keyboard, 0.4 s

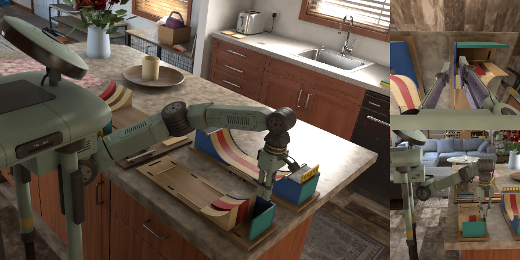R 299 716 1014, 1 100 -1, -70 0 -72, 17. Base. Camera 837, 5 46 89, 99 -10 0

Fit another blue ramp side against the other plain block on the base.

> a40 r25 w34 z4
